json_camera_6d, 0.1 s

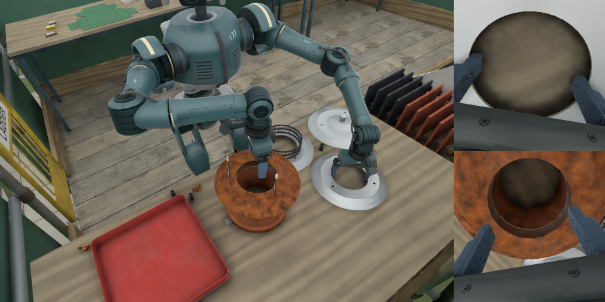R 88 30 767, 7 68 73, -21 -71 68, 88. L 454 92 978, 7 68 73, -99 -5 15, 107. Base. Camera 829, -7 -68 -73
{"right": {"position": [0.088, 0.030, 0.767], "rotation": [-0.975, 0.201, -0.092, -0.209, -0.707, 0.676], "gripper": 0.088}, "left": {"position": [0.454, 0.092, 0.978], "rotation": [-0.133, 0.730, -0.670, -0.988, -0.047, 0.145], "gripper": 0.107}, "base": [0.000, 0.000, 0.000]}

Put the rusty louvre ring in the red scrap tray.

{"right": {"position": [0.091, 0.062, 0.802], "rotation": [-0.975, 0.201, -0.090, -0.209, -0.706, 0.677], "gripper": 0.088}, "left": {"position": [0.454, 0.092, 0.978], "rotation": [-0.133, 0.730, -0.670, -0.988, -0.046, 0.145], "gripper": 0.110}, "base": [0.000, 0.000, 0.000]}
